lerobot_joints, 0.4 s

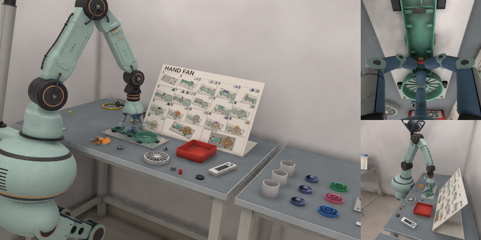R joints 23 13 129 4 27 6, 313 -158 24, 0 -5 -100, 85 -53 3, 15, tips 0 -16 132, 14 8 133, -12 7 131. Torso joints 168. Base. Camera -1092 -1137 646, 84 44 -30, 49 -87 9
{"j1.pos": 23.3, "j2.pos": 13.2, "j3.pos": 128.5, "j4.pos": 3.7, "j5.pos": 27.0, "j6.pos": 6.0, "grip.pos": 11, "thumb_x.pos": 0.0, "thumb_y.pos": -15.8, "thumb_z.pos": 132.2, "index_x.pos": 14.3, "index_y.pos": 7.8, "index_z.pos": 132.6, "middle_x.pos": -12.3, "middle_y.pos": 7.4, "middle_z.pos": 131.5, "t1.pos": 167.9, "forward.pos": 0.0, "left.pos": 0.0, "turn_left.pos": 0.0}

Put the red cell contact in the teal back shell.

{"j1.pos": 23.3, "j2.pos": 13.2, "j3.pos": 128.5, "j4.pos": 3.7, "j5.pos": 27.0, "j6.pos": 6.0, "grip.pos": 15, "thumb_x.pos": 0.0, "thumb_y.pos": -19.6, "thumb_z.pos": 132.4, "index_x.pos": 16.8, "index_y.pos": 9.4, "index_z.pos": 132.8, "middle_x.pos": -14.8, "middle_y.pos": 8.9, "middle_z.pos": 131.5, "t1.pos": 167.9, "forward.pos": 0.1, "left.pos": 0.1, "turn_left.pos": 0.0}
